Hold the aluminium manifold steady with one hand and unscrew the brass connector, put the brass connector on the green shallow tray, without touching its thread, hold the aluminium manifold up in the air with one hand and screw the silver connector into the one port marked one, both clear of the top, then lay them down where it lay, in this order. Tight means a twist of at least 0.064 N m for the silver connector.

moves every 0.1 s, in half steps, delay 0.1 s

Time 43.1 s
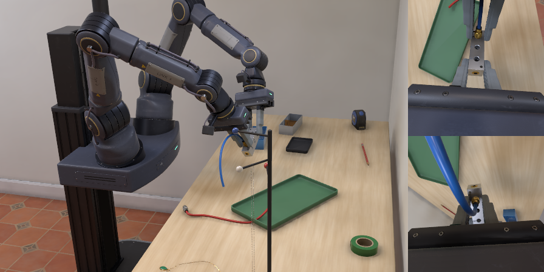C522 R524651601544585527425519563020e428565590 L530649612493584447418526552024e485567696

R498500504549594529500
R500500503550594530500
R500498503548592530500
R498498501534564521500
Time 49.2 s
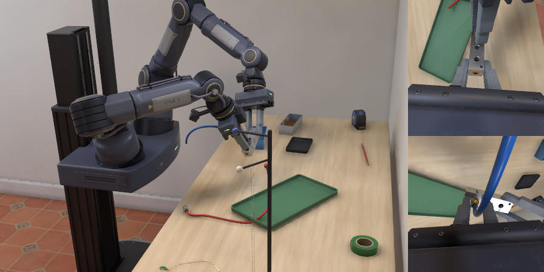C522 R523651601544585528516462591019e425607555 L530649612493584447419526552024e485567696

R498498501549594529500
R500500503549592529500
R500500503548594530500
R500498503548594530500
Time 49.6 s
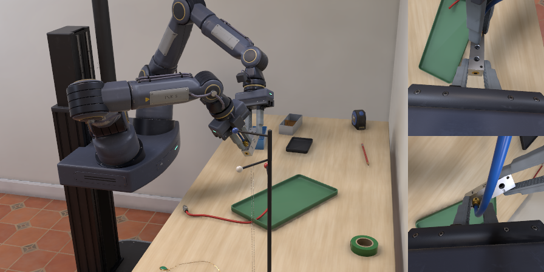C522 R523651601545585528575447540019e423599559 L530649612493584446419526552024e485567696

R498498504549594532500e498456525
R497498503548594530500
R498498501548594530500
R500498503548592530500
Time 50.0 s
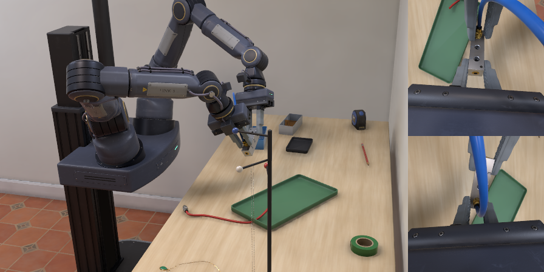C522 R523651601545585528587466463019e422588565 L530649612493584446418526552024e485567696

R500498503549592532500e507466529
R498498501549592532500
R498498501548592530500
R500498503546592531500
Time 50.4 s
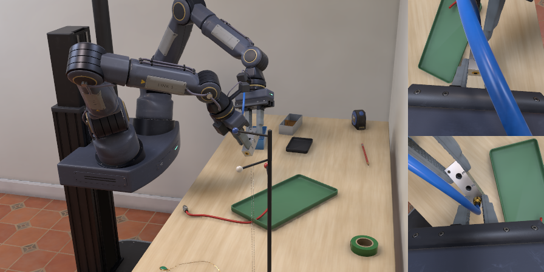C522 R523651601545585528544506410019e423580572 L530649612493584446418525551024e485567696

R500500503547592533500
R498500501549594532500e510478523
R498500501549594532500
R498500501549592532500
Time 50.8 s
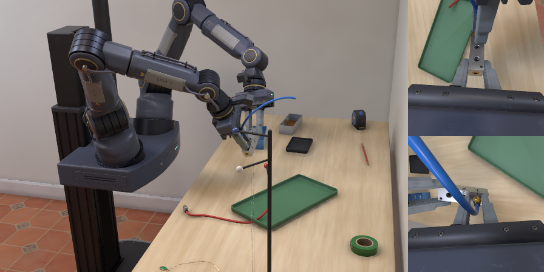C522 R523651601545585527473542413019e424573579 L530649612493584447418525552024e485567696

R500498503549592532500
R498498504550592530500
R498498504550594530500
R497500503548594530500
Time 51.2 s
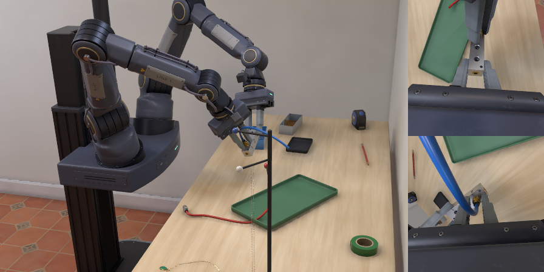C522 R523651601545585528420552470019e426568584 L530649612493584447418526552024e485567696

R500500503549594532500e509492513
R500500503549592532500
R498500501550594530500
R498498504549592529500
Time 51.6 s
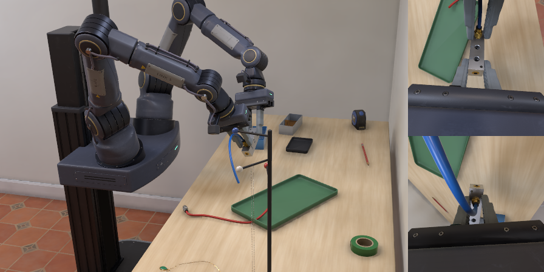C522 R523651601544585528416529546019e427566588 L530649612493584447418526552024e485567696

R498498504548592530500
R500498503549592532500
R500500503550594530500
R500500503549594529500
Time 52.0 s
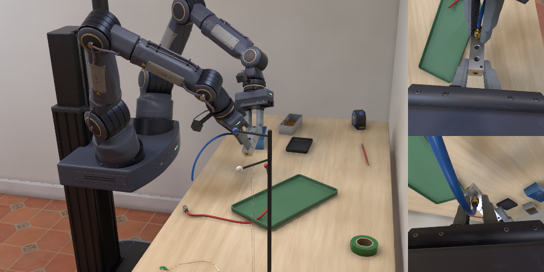C522 R523651601544585528465488593019e429563592 L530649612493584447419526552024e485567696

R500498503535568522500
R500498503516534510500
hold
R497500503500500500500
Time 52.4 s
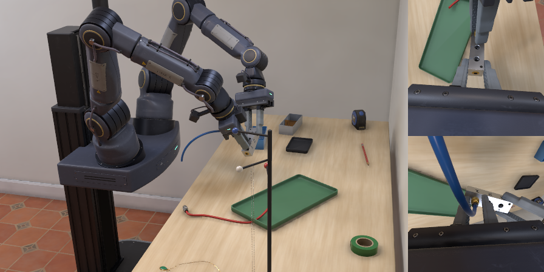C522 R523651601545585528506466594019e430562594 L530649612493584447419526552024e485567696

hold
hold
R500498503499500498480
hold
hold
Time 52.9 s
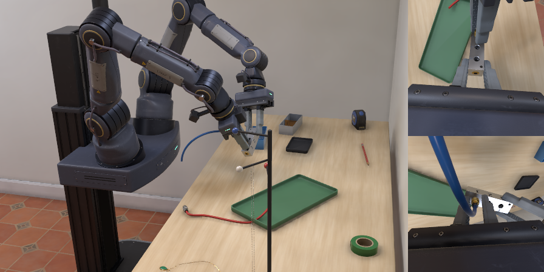C522 R523651601544585528506466594019e429562594 L530649612493584447419526552024e485567696

hold
hold
hold
R498498504489480494500e498506489
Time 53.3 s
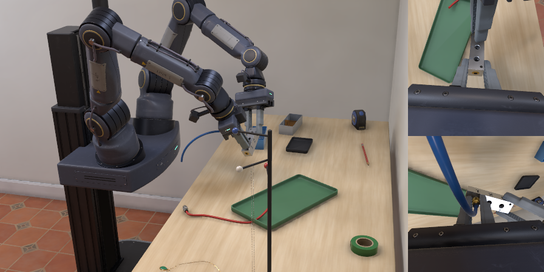C522 R523651601544585528506467594012e429562594 L530649612493584447419526552024e485567696

R498498504470442481500
R500498503457414472500
R500498503451406468500
R498498504451408468500
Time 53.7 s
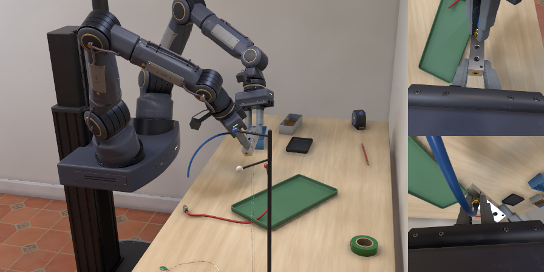C522 R523651601544585528460491591012e429564592 L530649612493584447419526552024e485567696

R498500504451406468500
R498500504452406470500
R498498504452406470500
R498498504452408470500e495516476
